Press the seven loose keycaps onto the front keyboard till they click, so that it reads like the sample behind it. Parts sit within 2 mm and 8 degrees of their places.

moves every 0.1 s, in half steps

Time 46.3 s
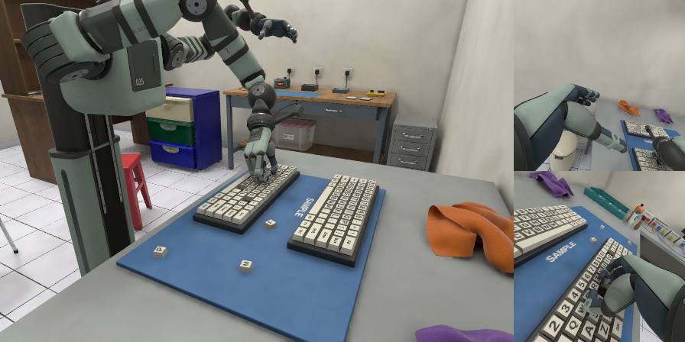C522 R509571408529595485454500411015t514520591i514558592m506537562r492534555e470478423 L518494501501542409400509503080t513510603i518411604m503411605r489410602e447503591

R497482497
R494470487
R492462473499498498500
R488470444498496496500
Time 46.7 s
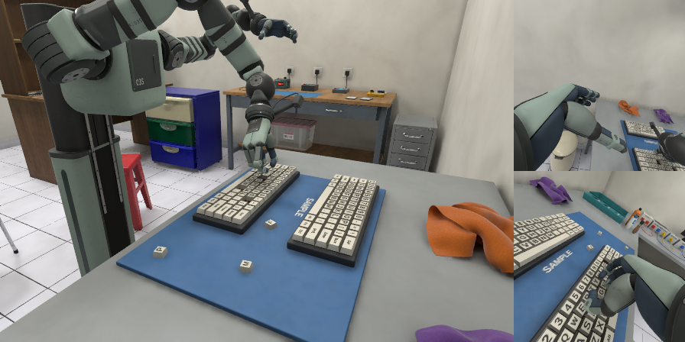C522 R509564404530594485455500411015t514520591i514558592m506537562r492534555e468473421 L518494502501542409400509503080t513510603i518411604m503411605r489410602e447503591

R481484421498494496500e485468452
R480490408498492495500e482468455
R480492408498492495500
R479494411498492495500
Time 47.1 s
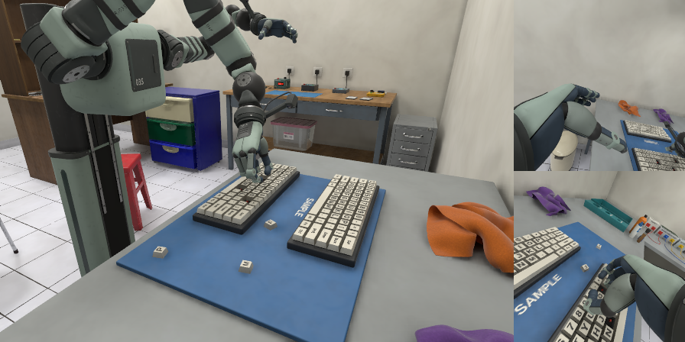C522 R505562385534593485460500408015t514520591i514558592m506537562r492534555e464466410 L518494501501542409400509503080t513510603i518411604m503411605r489410602e447503591

R478496409498492495500
R478498409498492495500
R479502411498492496500
R479506411498492496500
